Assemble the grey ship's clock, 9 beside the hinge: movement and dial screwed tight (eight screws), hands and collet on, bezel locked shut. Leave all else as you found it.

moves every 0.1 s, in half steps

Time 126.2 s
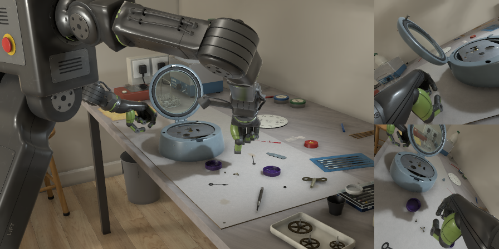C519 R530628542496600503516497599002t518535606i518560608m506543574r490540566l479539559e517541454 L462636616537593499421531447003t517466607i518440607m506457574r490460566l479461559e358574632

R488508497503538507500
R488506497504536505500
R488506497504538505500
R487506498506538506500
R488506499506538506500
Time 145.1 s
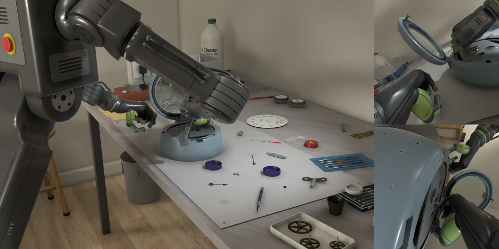C519 R511626602561551561429503570000t518538606i519552608m506543571r490540563l479539557e517574488 L462636616537593499421531447003t517466607i518440607m506457574r490460566l479461559e358574632

hold
hold
hold
hold
hold
hold
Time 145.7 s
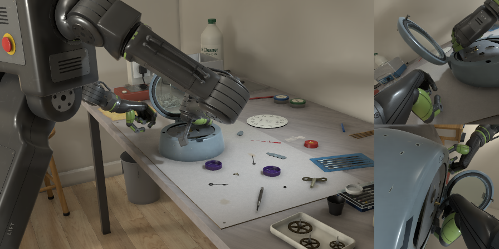C519 R511626602561551561429503570000t518538606i519552608m506543571r490540563l479539557e517574488 L462636616537593499421531447003t517466607i518440607m506457574r490460566l479461559e358574632

R497498501
hold
hold
hold
R497498498
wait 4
Rt500501500i500499500
Rt500501500i500500499
Rt500498500i500502500
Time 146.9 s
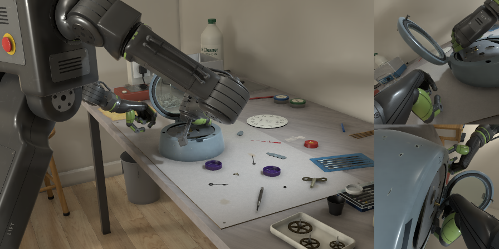C519 R511626602561551561429503570000t518538606i519552608m506543571r490540563l479539557e517574488 L462636616537593499421531447003t517466607i518440607m506457574r490460566l479461559e358574632

Rt500495500i499505500
hold
Rt500499500
hold
hold
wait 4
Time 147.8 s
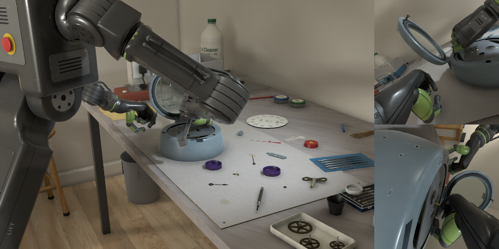C519 R511626602561551561429503570000t518535606i518557608m506543571r490540563l479539557e517574488 L462636616537593499421531447003t517466607i518440607m506457574r490460566l479461559e358574632

R498494499
R497490498
R498486496i500503500m500500501r500500501l500500501
R496482495m500500502r500500502
R495478497i500502500m500500502l500500502
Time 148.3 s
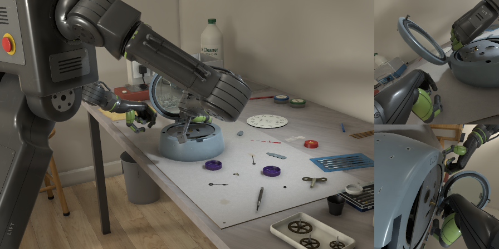C519 R510623602561551561429503570002t518535606i518560608m506543573r490540565l478539558e518573487 L462636616537593499421531447003t517466607i518440607m506457574r490460566l479461559e358574632

R495478497m500500502
R498486496r500500501
hold
hold
hold
R499492502491498513500
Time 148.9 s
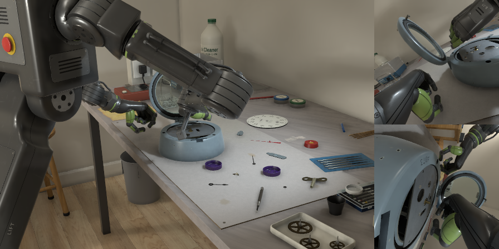C519 R510621601561551561429503570002t518535606i518560608m506543574r490540566l478539559e519571487 L462636616537593499421531447003t517466607i518440607m506457574r490460566l479461559e358574632

R501488503481498526500
R504486501477500531500
R504488498476502529500
R502486497477502531500
R503486495479504532500
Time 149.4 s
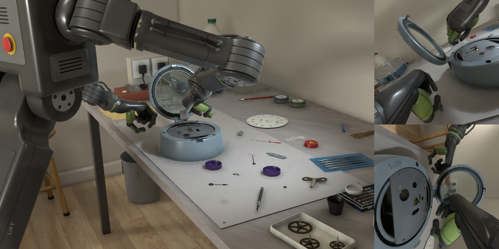C519 R510619601544576548428497570002t518535606i518560608m506543574r490540566l478539559e528554495 L462636616537593499421531447003t517466607i518440607m506457574r490460566l479461559e358574632

R509490479484514528500
R512494465489524524500
R512498453493530524500
R515498452496530521500
R515498452494530520500
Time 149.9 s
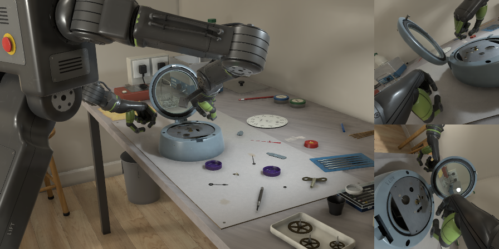C519 R513619591533589533446489584002t518535606i518560608m506543574r490540566l478539559e528549489 L462636616537593499421531447003t517466607i518440607m506457574r490460566l479461559e358574632

R515498452494532520500
R515498452496532521500
R515498452496532521500
R515498452497532519500
R516498451495530518500
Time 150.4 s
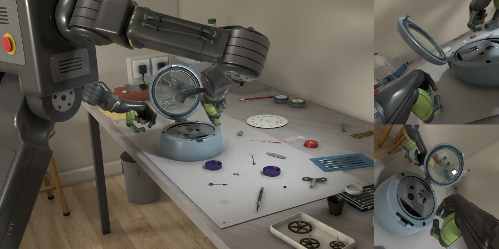C519 R517619578522595520477485596002t518535606i518560608m506543574r490540566l478539559e526548476 L462636616537593499421531447003t517466607i518440607m506457574r490460566l479461559e358574632

R518498452494530520500
R517498453496532521500
R515498452496532521500
R515498452494530520500
R515498452494530520500
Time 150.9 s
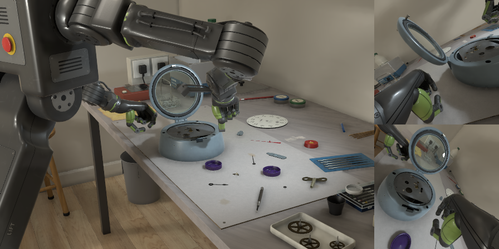C519 R522619564508599511508488599002t518535606i518560608m506543574r490540566l478539559e523544466 L462636616537593499421531447003t517466607i518440607m506457574r490460566l479461559e358574632

R516498451496532521500
R516500451496532521500
R516504451497532519500
R512520450501532517500
R509538446504532515500
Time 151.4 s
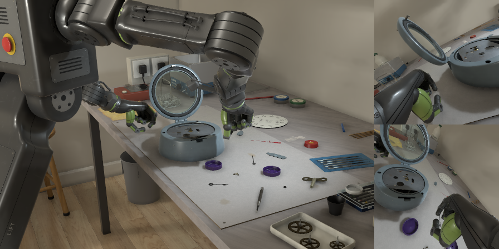C519 R526621551491599510539495592002t518535606i518560608m506543574r490540566l478539559e519538457 L462636616537593499421531447003t517466607i518440607m506457574r490460566l479461559e358574632

R509550443506532516500
R506554444509534516500
R504554447510532514500
R503552452510530514500
R507544468505522511500
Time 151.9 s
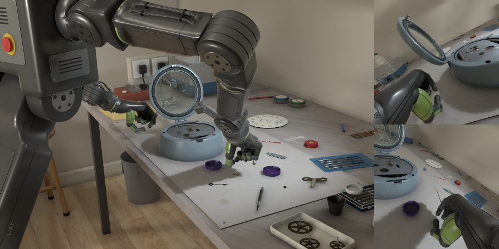C519 R528636537482596521565495576002t518535606i518560608m506543574r490540566l478539559e517539453 L462636616537593499421531447003t517466607i518440607m506457574r490460566l479461559e358574632

R509536489
R509522501502504501500
hold
hold
hold
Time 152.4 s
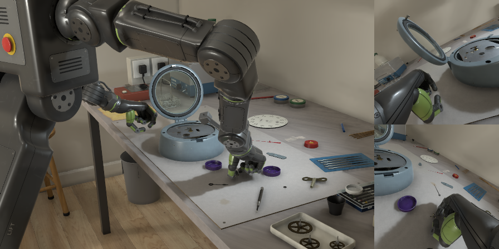C519 R530641535481595523569496573002t518535606i518560608m506543574r490540566l478539559e517542454 L462636616537593499421531447003t517466607i518440607m506457574r490460566l479461559e358574632

hold
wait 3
R501502503
R502504504500502500500
R501502503
hold
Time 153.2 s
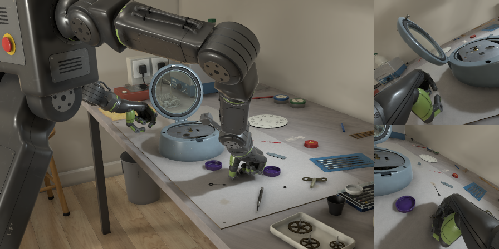C519 R530642536481595524569496572002t518535606i518560608m506543574r490540566l478539559e517543455 L462636616537593499421531447003t517466607i518440607m506457574r490460566l479461559e358574632

hold
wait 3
R499500502
hold
R497500501
R497500498
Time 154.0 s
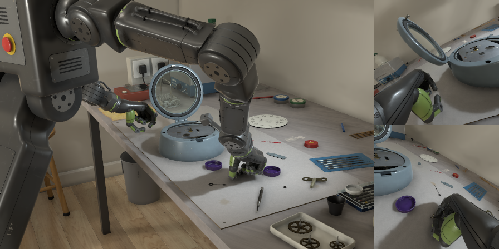C519 R530643536481595524569496572002t518535606i518560608m506543574r490540566l478539559e517544455 L462636616537593499421531447003t517466607i518440607m506457574r490460566l479461559e358574632

R498502499
hold
R498498499
hold
Rt499499501
hold
hold
R497498501
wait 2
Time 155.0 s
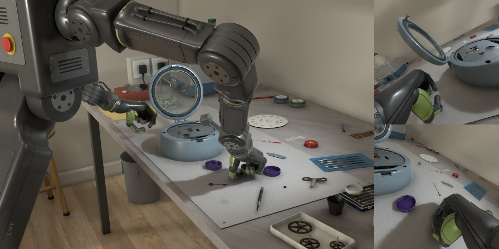C519 R530643536481595524569496572002t518535606i518560608m506543574r490540566l478539559e517544455 L462636616537593499421531447003t517466607i518440607m506457574r490460566l479461559e358574632

R498496499
Rt499498501
hold
Rt500499500
R497498501
Rt501500500
hold
R496496502t500501500
Rt500501500
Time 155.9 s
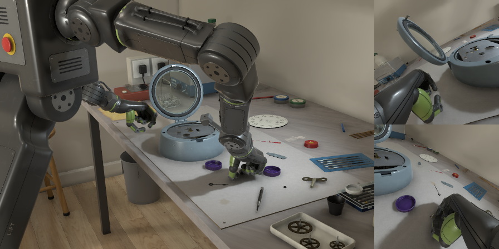C519 R530643536481595524569496572003t518534607i518560608m506543574r490540566l478539559e517544455 L462636616537593499421531447003t517466607i518440607m506457574r490460566l479461559e358574632

R497498501
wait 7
R497498501
hold
hold
Rt500504500i501495500
hold
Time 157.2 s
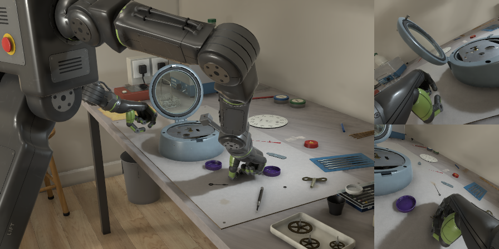C519 R530643536481595524569496572000t518536606i519559608m506543574r490540566l478539559e517544455 L462636616537593499421531447003t517466607i518440607m506457574r490460566l479461559e358574632

Ri500494500
Ri500495499
R498498499t500501500
Rt500499499i500499499
Rm500500499r500500499l501500499
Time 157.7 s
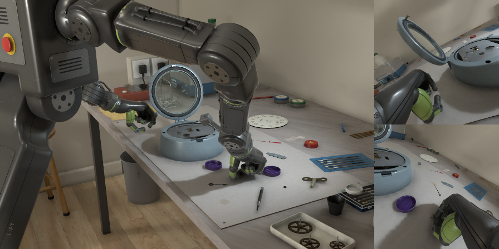C519 R530643536481595524569496572000t518538606i519553608m506543574r490540566l478539559e517544455 L462636616537593499421531447003t517466607i518440607m506457574r490460566l479461559e358574632

Rt500500499i500498499m500500498r500500498
R497498501l500500498
Rm500500498l500500499
hold
Rr500501499
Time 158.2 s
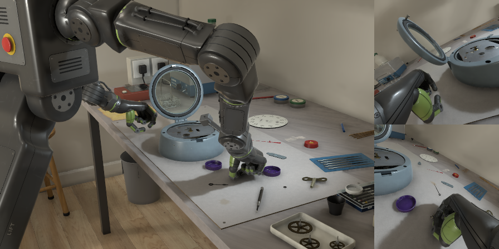C519 R530643536481595524569496572000t518537606i519552608m507543571r490540564l479539558e517544455 L462636616537593499421531447003t517466607i518440607m506457574r490460566l479461559e358574632

hold
hold
R497494501
R497490501
R498490499
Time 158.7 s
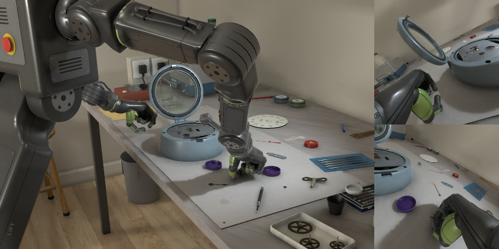C519 R530642536481595524569496572000t518538606i519552607m507543571r490541563l479539558e517543455 L462636616537593499421531447003t517466607i518440607m506457574r490460566l479461559e358574632

hold
hold
hold
R499492502489500498500
R499486502479500496500
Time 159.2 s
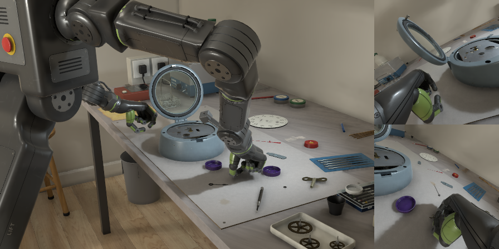C519 R531641536482597519569499572000t518538606i519552607m507543571r490541563l479539558e518543455 L462636616537593499421531447003t517466607i518440607m506457574r490460566l479461559e358574632

R496488499474498488500
R492494497473498479500
R491496499473498475500
R491496499474498473500
R494498498482500481500
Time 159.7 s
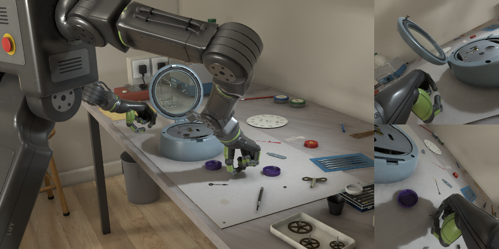C519 R530640535501600495569503572000t518538606i519552607m507543571r490541563l479539558e519544459 L462636616537593499421531447003t517466607i518440607m506457574r490460566l479461559e358574632

R497502501492500490500
R498504499498500496500
hold
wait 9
R497500501
hold
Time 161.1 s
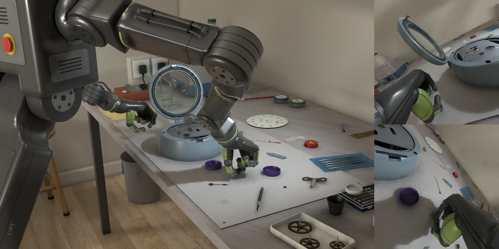C519 R530641535503600493569503572000t518538606i519552607m507543571r490541563l479539558e520546460 L462636616537593499421531447003t517466607i518440607m506457574r490460566l479461559e358574632

R498498499
hold
hold
hold
R497498501
hold
hold
hold
R498498499
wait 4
R497500501
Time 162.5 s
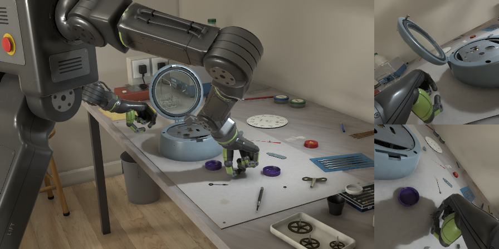C519 R530642535503600493569503572000t518538606i519552607m507543571r490541563l479539558e520546460 L462636616537593499421531447003t517466607i518440607m506457574r490460566l479461559e358574632

hold
hold
hold
hold
R498498499
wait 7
R498500499
hold
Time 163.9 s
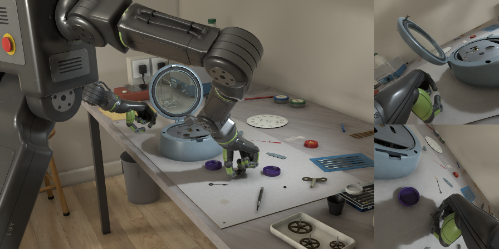C519 R530642535503600493569503572000t518538606i519552607m507543571r490541563l479539558e520546460 L462636616537593499421531447003t517466607i518440607m506457574r490460566l479461559e358574632

hold
hold
R499496497
R502496497
R505498496t500501500
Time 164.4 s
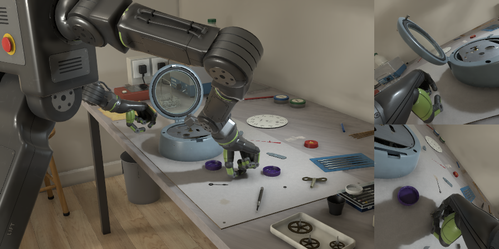C519 R531642534503600493569503572000t518538606i519552607m507543571r490541563l479539558e520546460 L462636616537593499421531447003t517466607i518440607m506457574r490460566l479461559e358574632

R505498496
R505498496
R505498496
R505496496
R503496495
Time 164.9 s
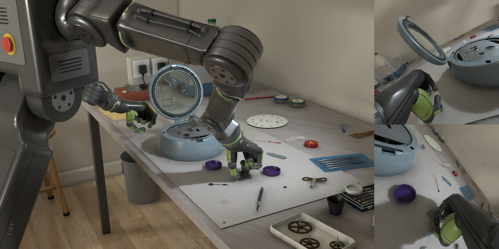C519 R533642533503600493569503572000t518538606i519552607m507543571r490541563l479539558e520545459 L462636616537593499421531447003t517466607i518440607m506457574r490460566l479461559e358574632

R502494497
R499490497
R500482500
R501478498
R501484498
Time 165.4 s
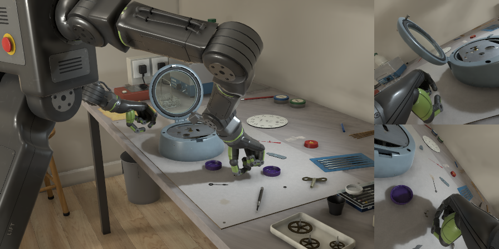C519 R534640532503600493569503572000t518538606i519552607m507543571r490541563l479539558e519543458 L462636616537593499421531447003t517466607i518440607m506457574r490460566l479461559e358574632

hold
hold
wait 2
Rt500499500i500501500m500500501r500500501
Rt500498500i499505500m500500502r500500502l500500501
Rt500497500i499507500l500500502
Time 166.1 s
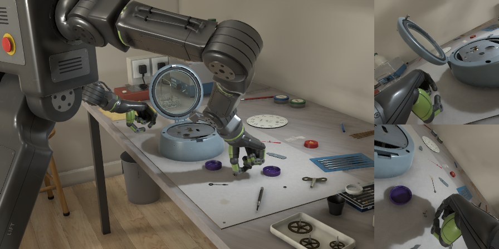C519 R534639532503600493569503572000t518537606i519555607m507543573r490541565l479539558e519543458 L462636616537593499421531447003t517466607i518440607m506457574r490460566l479461559e358574632

Rt500497501m499500502r500500502
Rr500499501
hold
hold
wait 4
Re494508494
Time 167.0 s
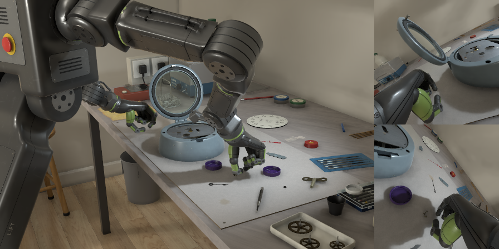C519 R534639533503600493569503572002t518535607i518559607m506543574r490540566l479539560e519543458 L462636616537593499421531447003t517466607i518440607m506457574r490460566l479461559e358574632

hold
Re492510490
Re491514492
Re491512489
Re489514491
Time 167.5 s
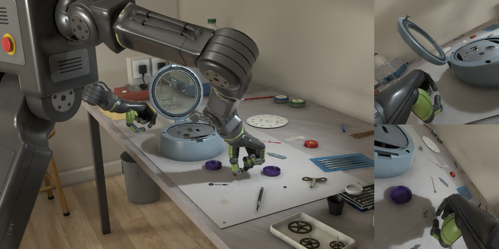C519 R534639532503600493569503572002t518535607i518559607m506543574r490540566l479539560e517546455 L462636616537593499421531447003t517466607i518440607m506457574r490460566l479461559e358574632

Re489514491
Re489516491
Re488518489
Re486518488
Re483520486
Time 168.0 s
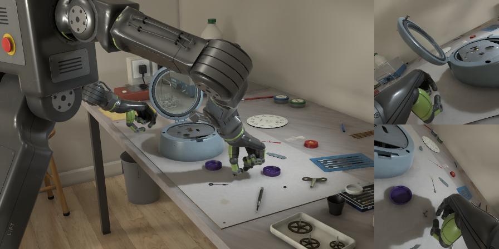C519 R534639532503600493569503572002t518535607i518559607m506543574r490540566l479539560e514550452 L462636616537593499421531447003t517466607i518440607m506457574r490460566l479461559e358574632

Re480526487
Re477530484
Re474532485
Re469536484
Re464542486
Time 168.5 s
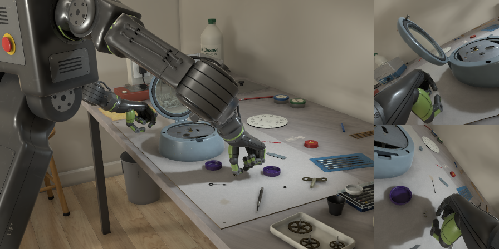C519 R534639532503600493569503572002t518535607i518559607m506543574r490540566l479539560e507558449 L462636616537593499421531447003t517466607i518440607m506457574r490460566l479461559e358574632

Re460548488
Re456550490
Re451554494
Re448556499
Re447558503
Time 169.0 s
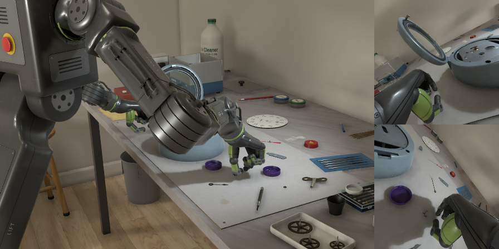C519 R534639532503600493569503572002t518535607i518559607m506543574r490540566l479539560e495572446 L462636616537593499421531447003t517466607i518440607m506457574r490460566l479461559e358574632

Re446558509
R497496501503496499500e453540505
R497490501509486497500e479502488
R498490499514476497500
R499492502512468503500
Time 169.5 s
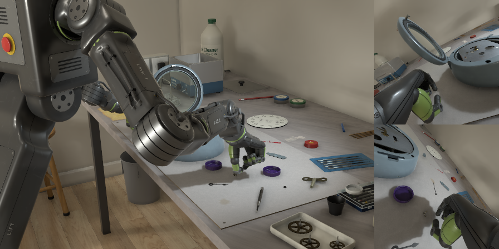C519 R534638533505600500559497581002t518535607i518559607m506543574r490540566l479539560e487577445 L462636616537593499421531447003t517466607i518440607m506457574r490460566l479461559e358574632

R498496503507464507500
R497498505505464511500
R495498504505464511500
R495496504505464511500
R498496503504466512500e552446523
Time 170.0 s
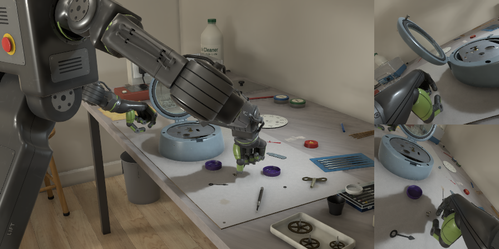C519 R533638534495600504528498596002t518535607i518559607m506543574r490540566l479539560e505557445 L462636616537593499421531447003t517466607i518440607m506457574r490460566l479461559e358574632

R499496502502466511500
R495498504502464511500
R494496506504464512500
R493496507502462511500
R493496507499462512500
